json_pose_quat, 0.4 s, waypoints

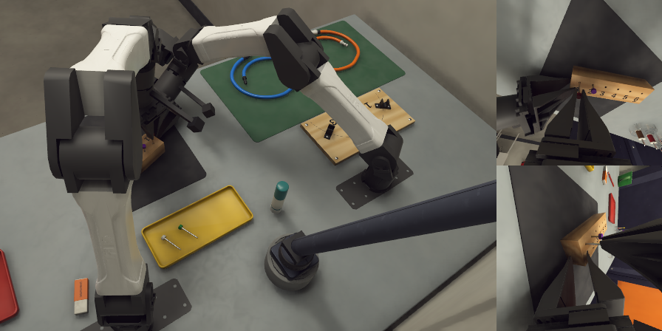R 404 98 831, -31 83 -47, -14 45 88, 26. L 374 109 875, 19 8 -98, -38 93 1, 9. Camera -139 265 1523, 43 -37 -82, -54 -84 9
{"right": {"position": [0.404, 0.098, 0.831], "rotation": [0.095, 0.142, -0.845, -0.506], "gripper": 0.026}, "left": {"position": [0.374, 0.109, 0.875], "rotation": [0.100, -0.190, 0.976, 0.023], "gripper": 0.009}}

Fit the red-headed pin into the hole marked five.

{"right": {"rotation": [0.093, 0.144, -0.845, -0.506]}, "left": {"position": [0.374, 0.114, 0.908], "rotation": [0.098, -0.189, 0.977, 0.017], "gripper": 0.005}}
